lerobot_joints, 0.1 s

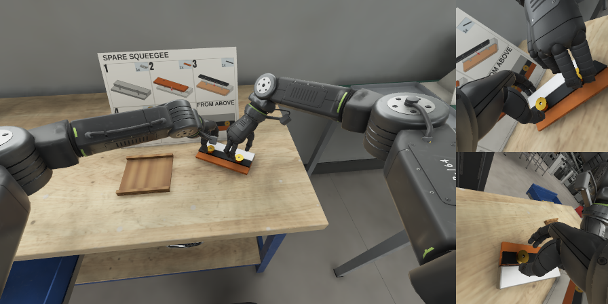R joints 86 26 -102 65 133 -74 -91, 538 -80 941, -1 2 -100, -50 86 3, 42, tips 13 12 104, 20 67 105, 5 66 105, -8 34 56, -18 33 50. L joints 82 27 -95 92 53 -54 51, 583 11 942, 2 -1 -100, -89 46 -3, 42, tips 12 -12 105, 20 -67 105, 5 -67 105, -8 -34 56, -18 -32 50. Torso joints 747. Base. Head -5 49. Camera 133 -7 1415, 65 -6 -75, -9 -100 0
{"right_j1.pos": 86.5, "right_j2.pos": 25.7, "right_j3.pos": -101.9, "right_j4.pos": 64.9, "right_j5.pos": 132.5, "right_j6.pos": -73.8, "right_j7.pos": -91.5, "right_grip.pos": 52, "right_thumb_x.pos": 12.8, "right_thumb_y.pos": 11.9, "right_thumb_z.pos": 104.1, "right_index_x.pos": 19.5, "right_index_y.pos": 66.7, "right_index_z.pos": 105.0, "right_middle_x.pos": 5.2, "right_middle_y.pos": 66.5, "right_middle_z.pos": 104.8, "right_ring_x.pos": -8.4, "right_ring_y.pos": 33.8, "right_ring_z.pos": 55.8, "right_little_x.pos": -18.2, "right_little_y.pos": 33.1, "right_little_z.pos": 49.9, "left_j1.pos": 81.8, "left_j2.pos": 26.5, "left_j3.pos": -95.1, "left_j4.pos": 92.2, "left_j5.pos": 52.8, "left_j6.pos": -53.6, "left_j7.pos": 50.9, "left_grip.pos": 52, "left_thumb_x.pos": 12.5, "left_thumb_y.pos": -12.2, "left_thumb_z.pos": 104.6, "left_index_x.pos": 19.8, "left_index_y.pos": -66.9, "left_index_z.pos": 105.2, "left_middle_x.pos": 5.3, "left_middle_y.pos": -66.6, "left_middle_z.pos": 105.3, "left_ring_x.pos": -8.4, "left_ring_y.pos": -33.8, "left_ring_z.pos": 55.9, "left_little_x.pos": -17.9, "left_little_y.pos": -32.4, "left_little_z.pos": 50.4, "t1.pos": 747.4, "forward.pos": 0.0, "left.pos": 0.0, "turn_left.pos": 0.0, "pan.pos": -5.1, "tilt.pos": 48.8}

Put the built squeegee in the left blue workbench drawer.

{"right_j1.pos": 86.0, "right_j2.pos": 25.3, "right_j3.pos": -101.9, "right_j4.pos": 64.0, "right_j5.pos": 132.4, "right_j6.pos": -73.7, "right_j7.pos": -92.1, "right_grip.pos": 53, "right_thumb_x.pos": 12.9, "right_thumb_y.pos": 11.7, "right_thumb_z.pos": 104.1, "right_index_x.pos": 19.6, "right_index_y.pos": 66.9, "right_index_z.pos": 105.1, "right_middle_x.pos": 5.2, "right_middle_y.pos": 66.5, "right_middle_z.pos": 104.8, "right_ring_x.pos": -8.7, "right_ring_y.pos": 33.9, "right_ring_z.pos": 55.1, "right_little_x.pos": -18.0, "right_little_y.pos": 33.2, "right_little_z.pos": 49.9, "left_j1.pos": 81.6, "left_j2.pos": 26.3, "left_j3.pos": -95.8, "left_j4.pos": 91.8, "left_j5.pos": 52.3, "left_j6.pos": -52.8, "left_j7.pos": 51.4, "left_grip.pos": 52, "left_thumb_x.pos": 12.6, "left_thumb_y.pos": -11.7, "left_thumb_z.pos": 104.6, "left_index_x.pos": 19.8, "left_index_y.pos": -67.1, "left_index_z.pos": 105.3, "left_middle_x.pos": 5.3, "left_middle_y.pos": -67.1, "left_middle_z.pos": 105.6, "left_ring_x.pos": -8.4, "left_ring_y.pos": -33.9, "left_ring_z.pos": 55.9, "left_little_x.pos": -17.6, "left_little_y.pos": -32.9, "left_little_z.pos": 50.0, "t1.pos": 747.4, "forward.pos": 0.0, "left.pos": 0.0, "turn_left.pos": 0.0, "pan.pos": -5.2, "tilt.pos": 48.7}
